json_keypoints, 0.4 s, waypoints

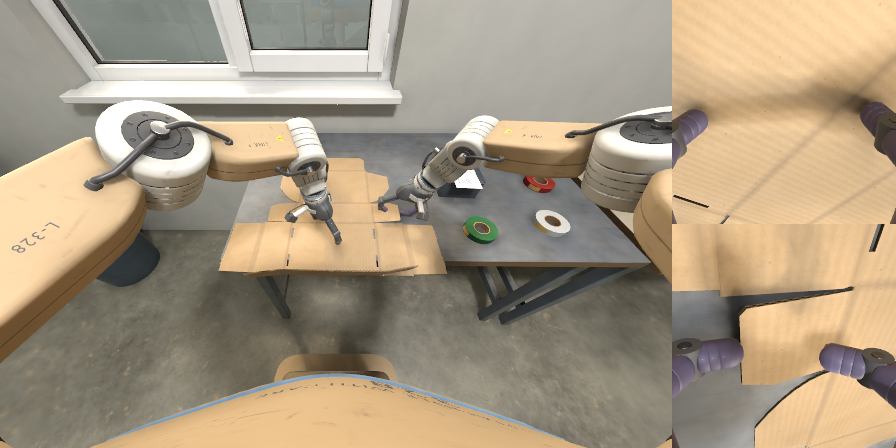R 546 -171 22, 20 32 -93, -4 95 32, 43, tips 0 -31 132, 0 28 131. L 491 28 18, 9 -13 -99, 80 60 0, 96, tips 0 56 146, 0 -57 146. Base. Head 0 52. Camera 100 -2 538, 61 0 -79, 0 -100 0
{"right": {"points": [521.8, -209.9, 133.3, 547.3, -201.1, 12.3, 544.7, -141.8, 32.2], "thumb": [0.0, -31.3, 131.6], "index": [0.0, 27.9, 130.7]}, "left": {"points": [480.2, 43.4, 136.5, 537.7, 63.1, 17.9, 444.5, -6.5, 18.1], "thumb": [0.0, 56.4, 146.1], "index": [0.0, -56.5, 146.2]}, "base": [0.0, 0.0, 0.000], "head": [-0.001, 0.907]}

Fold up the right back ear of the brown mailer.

{"right": {"points": [524.3, -202.0, 171.1, 548.7, -166.9, 55.6, 544.2, -118.4, 82.8], "thumb": [0.0, -24.7, 129.6], "index": [0.0, 27.8, 129.9]}, "left": {"points": [477.4, 41.9, 123.6, 531.3, 59.2, 6.2, 449.7, -1.8, 4.0], "thumb": [0.0, 54.8, 146.1], "index": [0.0, -42.8, 148.9]}, "base": [0.2, 0.2, 0.000], "head": [-0.001, 0.904]}
